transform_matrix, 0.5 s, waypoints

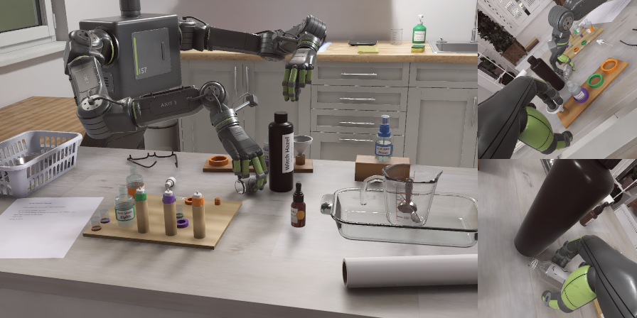R 638 -248 23, 1 4 -100, 95 -30 0, 47, tips 15 15 125, 24 78 126, 7 78 126, -10 40 66, -21 39 60. L 578 59 166, 5 -20 -98, -23 95 -21, 46, tips 15 -16 124, 24 -77 125, 6 -77 125, -10 -41 66, -21 -39 60. Base. Camera 1357 -1278 512, -56 76 -32, 81 58 -3
right matrix: 0.298 0.954 0.006 0.638 0.954 -0.298 0.036 -0.248 0.036 -0.005 -0.999 0.023; gripper: 0.047; thumb: 0.015 0.015 0.125; index: 0.024 0.078 0.126; middle: 0.007 0.078 0.126; ring: -0.010 0.040 0.066; little: -0.021 0.039 0.060
left matrix: -0.972 -0.228 0.048 0.578 -0.233 0.951 -0.202 0.059 0.000 -0.208 -0.978 0.166; gripper: 0.046; thumb: 0.015 -0.016 0.124; index: 0.024 -0.077 0.125; middle: 0.006 -0.077 0.125; ring: -0.010 -0.041 0.066; little: -0.021 -0.039 0.060
base: 0.000 0.000 0.000

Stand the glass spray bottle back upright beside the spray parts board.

right matrix: 0.285 0.959 0.011 0.639 0.958 -0.285 0.040 -0.248 0.042 -0.001 -0.999 0.024; gripper: 0.030; thumb: 0.015 0.023 0.125; index: 0.024 0.066 0.126; middle: 0.007 0.067 0.126
left matrix: -0.972 -0.228 0.048 0.579 -0.233 0.951 -0.201 0.059 0.000 -0.207 -0.978 0.166; thumb: 0.015 -0.017 0.124; middle: 0.007 -0.078 0.125; little: -0.021 -0.038 0.060
